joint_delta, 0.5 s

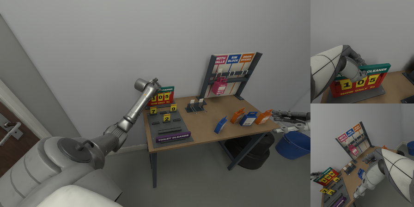R joints 34 37 -1 98 -110 69 -127, 661 -151 307, 3 86 -50, 99 -9 -10, 104, tips 9 -10 133, 25 112 135, 7 113 135, -11 113 131. L joints 28 30 6 86 18 -56 65, 789 483 160, 59 -39 -71, -64 -76 -11, 12, tips 17 -38 133, 25 -67 137, 5 -66 137, -11 -66 132. Torso joints 725. Base. Head 36 39. Camera 126 51 649, 63 46 -63, 59 -81 0

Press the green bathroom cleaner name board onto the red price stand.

R500500500501500500500500 L493532511594522410523523t498514500i500489498m501488499r500487499 B500500500
